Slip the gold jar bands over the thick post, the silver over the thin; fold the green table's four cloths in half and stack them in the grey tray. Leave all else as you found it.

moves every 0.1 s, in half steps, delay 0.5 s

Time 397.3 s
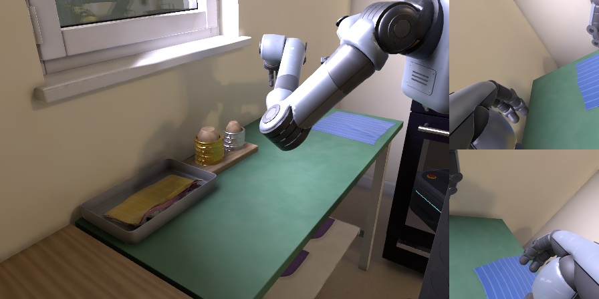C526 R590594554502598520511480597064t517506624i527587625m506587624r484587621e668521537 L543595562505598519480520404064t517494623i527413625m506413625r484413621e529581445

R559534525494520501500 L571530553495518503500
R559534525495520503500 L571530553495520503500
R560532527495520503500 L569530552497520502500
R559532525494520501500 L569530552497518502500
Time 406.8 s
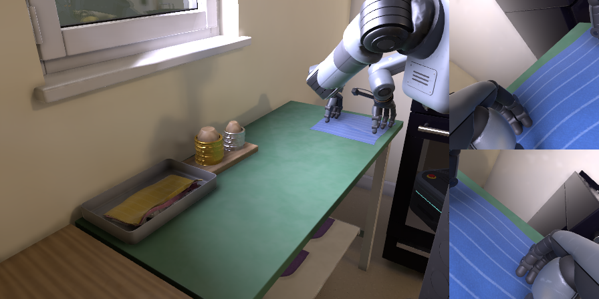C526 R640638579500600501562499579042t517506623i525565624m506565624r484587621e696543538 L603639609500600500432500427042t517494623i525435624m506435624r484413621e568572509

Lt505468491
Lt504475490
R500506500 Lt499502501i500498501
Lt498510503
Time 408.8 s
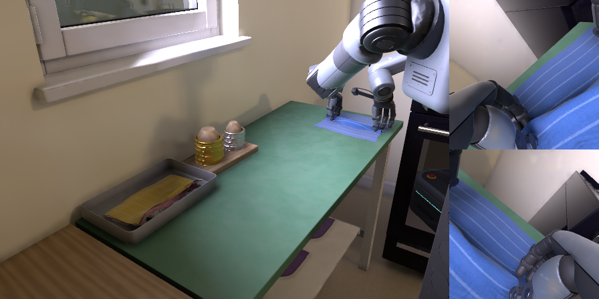C526 R639638578500600500561500579008t522540622i525565624m506565624r484587621e697543538 L603639609499600500432499427010t521462623i525436624m506435624r484413621e568572509

R501506502
R500504500t494484501i500503501m500503501r501486500
R500498500497500499500t493475501i501510501m500510501
R501492502t492467499i502518500m500517500r501494500
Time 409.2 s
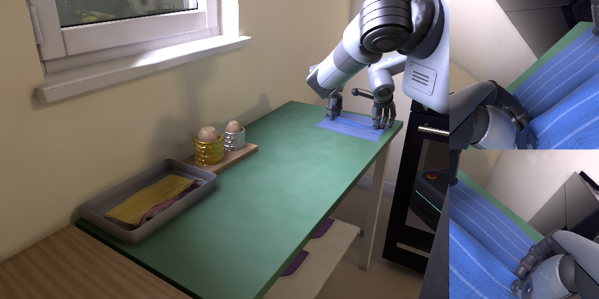C526 R640638579500600501562499579005t522542622i525563624m506564624r484587621e696543538 L603639609499600500432499427010t521463623i525437624m506435624r484413621e568572509

R500488504497500499500t495466497i502519500m500518500r499507500
R500488504t500485499i501512500
R503490505t502499501m500505500
R504492507t503507502
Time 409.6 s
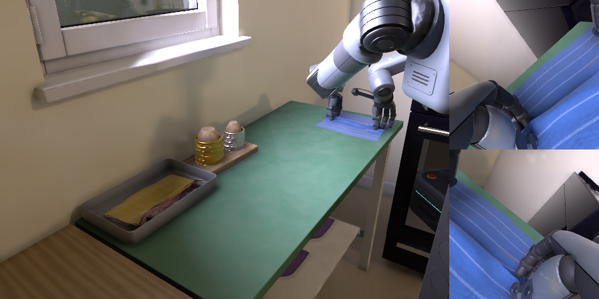C526 R640638579500600501562499579013t520535623i525565625m506565624r484580621e696543538 L603639609499600500432499427010t521463623i525437624m506436624r484413621e568572509

R504496507t502506501
R503498505t501503500
Ri500499500
hold
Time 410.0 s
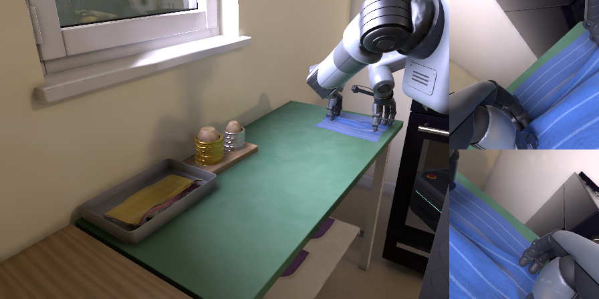C526 R640635579501600500562500579065t515502622i527584625m506584625r484583621e697541538 L603639609499600500432499427010t521463623i525437624m506436624r484413621e568572509

hold
hold
hold
R499502503
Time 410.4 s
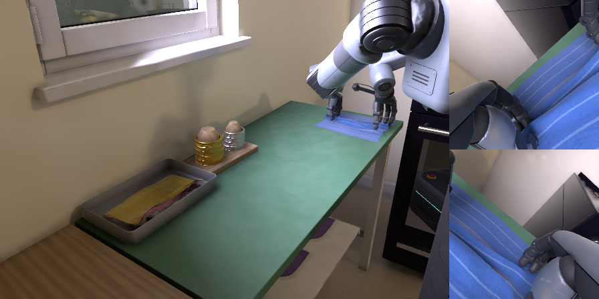C526 R641634580501600499562500579059t517509623i527584625m506585625r484584621e698541538 L603639609499600500432499427010t521463623i525437624m506436624r484413621e568572509

R499504503
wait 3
Rt500498500i499488500m500489500
Rm500489501
Ri499488500m500489501
Ri499492499m500490499
Rm500493499
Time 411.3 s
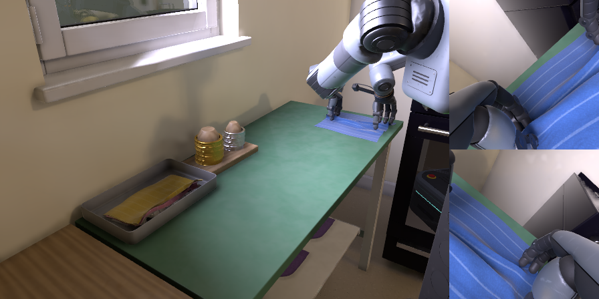C526 R641634580501600500562500579058t517509623i527584625m506585625r484584621e698541538 L603639609499600500432499427010t521463623i525437624m506436624r484413621e568572509

Ri500497500
hold
hold
hold
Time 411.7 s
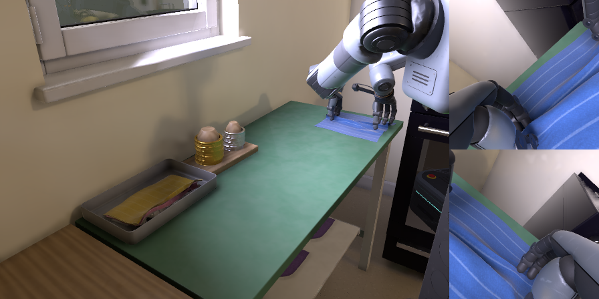C526 R641634580501600500562500579048t517508623i526571625m506573625r484584621e698541538 L603639609499600500432499427010t521463623i525437624m506436624r484413621e568572509

hold
R503504505502500499500
R504508507
R504508507503500501500
R504508507504500500500
R504508507503500498500
hold
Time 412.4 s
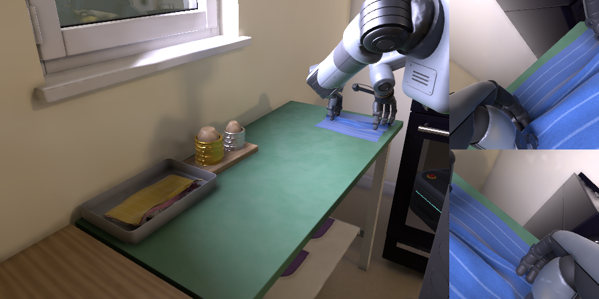C526 R641634580501600500562500579043t517507623i525567625m506567624r484584621e698541538 L603639609499600500432499427010t521463623i525437624m506436624r484413621e568572509

hold
R501502502
hold
hold
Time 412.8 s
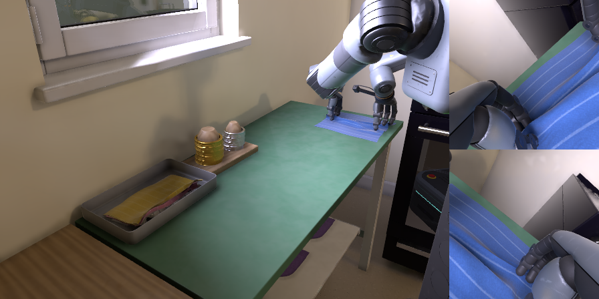C526 R642636582501600502562498579043t517507623i525567625m506567624r484584621e697541538 L603639609499600500432499427010t521463623i525437624m506436624r484413621e568572509

hold
R499504503
R499506503
R501508502
R501506502
R500506500
R498508501
R499508503
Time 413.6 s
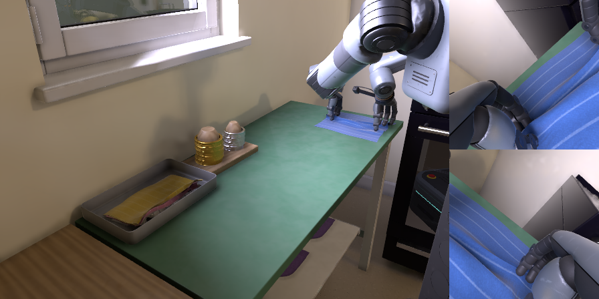C526 R642636582502600503562497579043t517507623i525567625m506567624r484584621e697542538 L603639609499600500432499427010t521463623i525437624m506436624r484413621e568572509

R501508502
hold
hold
hold
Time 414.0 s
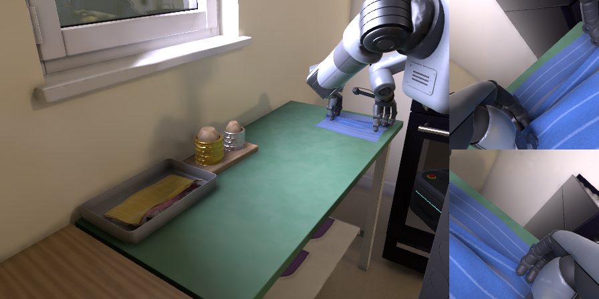C526 R642637582502600503562497579043t517507623i525567625m506567624r484584621e697542538 L603639609499600500432499427010t521463623i525437624m506436624r484413621e568572509

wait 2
Rt503519500
Rt503523501
Rt504523501
Rt504524500
Rt505529496
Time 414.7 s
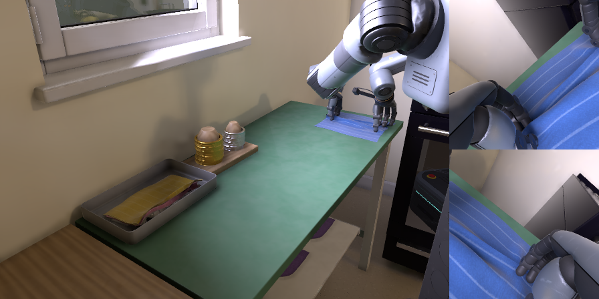C526 R642638582501600503562497579043t516507623i525566625m506567624r484584621e697542538 L603639609499600500432499427010t521463623i525437624m506435624r484413621e568572509

Rt506533494
Rt506532492
Rt505523492
Rt500498500 L499510498
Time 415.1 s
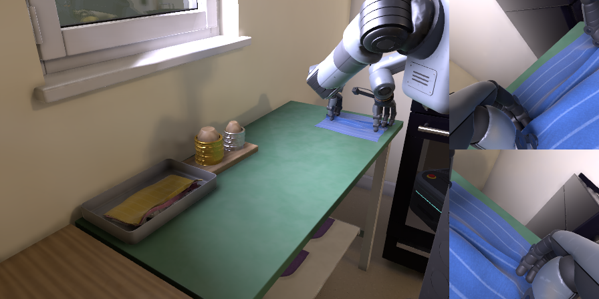C526 R641637581501600502561498579034t517516625i525567625m506567624r484584621e697542538 L603639609499600500432499427010t521462623i525436624m506435624r484413621e568572509

Rt498489503
Rt498487504
hold
Rt499494502
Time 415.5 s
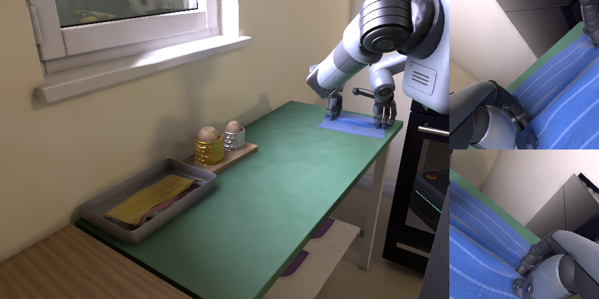C526 R642638582501600502562497579001t522548620i525565624m506566624r484584621e697543538 L603639609499600500432499427010t521463623i525437624m506435624r484413621e568572509

hold
Rt495498501i500496500m500497500r500496500 Lt496500501i500502501m500503501r500505500
Rt495499501i500495500m500496501r500495500 L500508500t496499501i500503501m500504501
Rt496500501i499495500 Lt496498500i500504500m500504500r500505500
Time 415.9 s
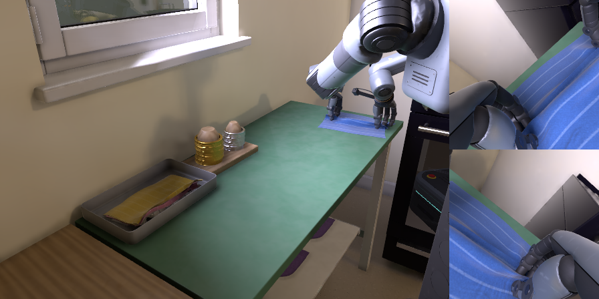C526 R642638582502600503562497579008t522541622i525565624m506566624r484584621e696543538 L603639609499600500432499427010t521463623i525436624m506435624r484413621e568572509

Rt497500501i499494500m500495500r500495500 L499508498t498496500i499505500m500506500r500505500
Rt497501501i499494500m500494500r500495500 L498508497t499495500i499506500m500506500r500505500
R503506498t497502500i499494499r500495500 Lm500505500r500505500
R503506498t498503500i499493499m500494500r501494500 Lt500495500i500502499m500506500r500505500
R503506498t498504499i499492499m500494499r501494500 Lt500495499m500506499r500505500
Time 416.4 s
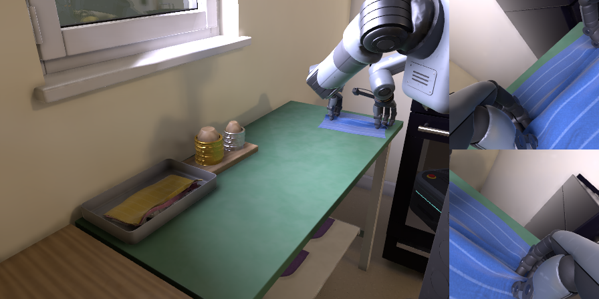C526 R642638582502600503562497579006t520541623i525563625m506564624r484581621e696543538 L603639610499600500432499427008t519463624i525438625m506437625r484417621e568572509

Rt498500499i500497499m500493499r501494500 L498508497m500505499r500505500
R502506496m500493499r501494500 Lt501485494i499511497m500506497r501509500
Rt499514495i499489496m500495497r501491500 Lt504472486i498520493m500510495r501513500
R501504497t502529487i498481492m500492495r501487499 Lt506460476i498527488m500514492r501516500
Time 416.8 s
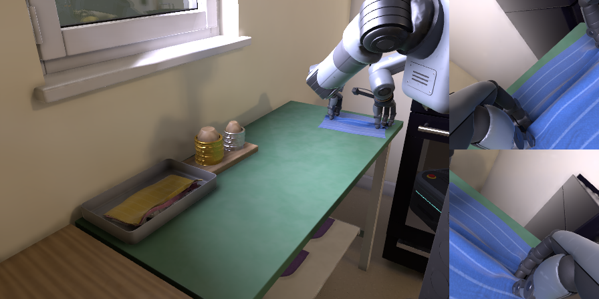C526 R642638583501600503562497579000t519542624i525559625m506559625r485575621e697542538 L603639610499600500432500427001t517459624i525440626m506442625r485422621e568572509

Rt505541477i498473488m500488493r501484499 Lr502517500
Rt505541476i498473487r501487500
L496506498
R502506499
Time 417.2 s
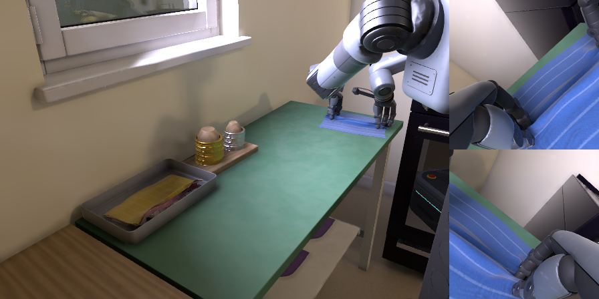C526 R642637583502600503562497579000t519540624i524557625m506555626r486568621e697542538 L603639610499600500432499427000t517458624i525441625m506443626r485429621e568572509

hold
L498508497
R502504499
hold
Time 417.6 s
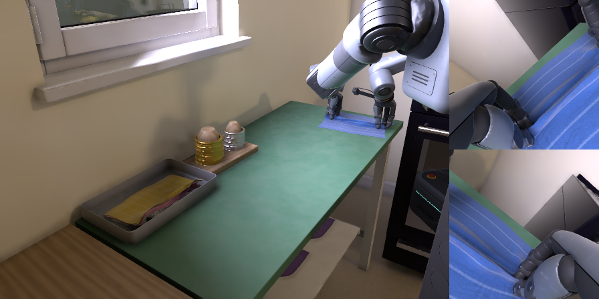C526 R642638582502600503562497579000t518542624i524557626m506556625r487551621e697542538 L603639610499600500432499427000t517457624i524442625m506443625r487448622e568572509

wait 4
R500506500
hold
hold
hold
R502500499 L497504499
R502496499 L497500499
R500492500 L496494498
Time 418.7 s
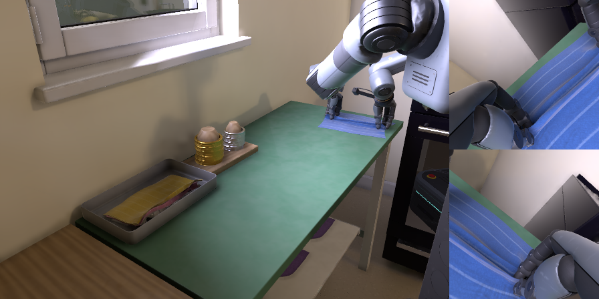C526 R642638582502600503562497579000t518542624i524557626m506556625r487548621e696542538 L603639609499600500432499427000t517457624i524442625m506443625r487450621e567572509

R500488500 L498488497
R500484500 L499484498
R500482500 L500482500
R500480500 L498480501
R500480500 L498480501
R502480499 L500480500
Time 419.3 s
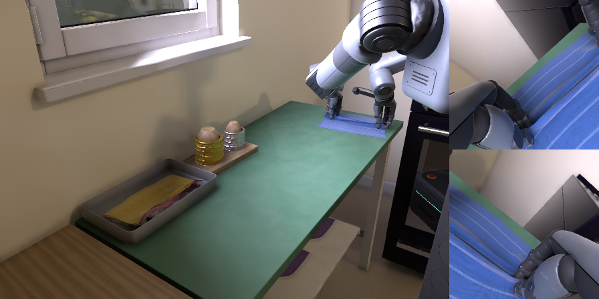C526 R642637582502600503562497579000t517542624i524557626m506556625r487548621e697542538 L603638609499600499432499427000t517457624i524442625m506444625r487450621e567573509

R501480497 L500480500
R500482500 L500482500
R500486500 L500486500
hold
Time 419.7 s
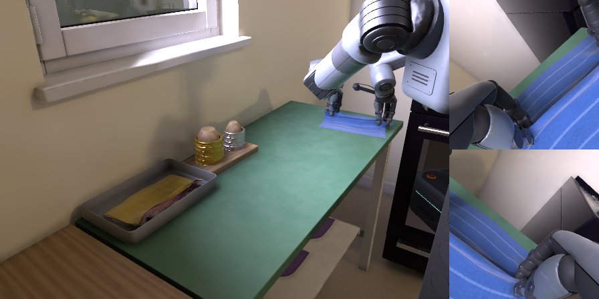C526 R642633582502600503562497579000t517542624i524557626m506556625r487548621e698539538 L603634609499600499432499427000t517457624i524442625m506444625r487450621e565572508

L498498501
hold
hold
hold
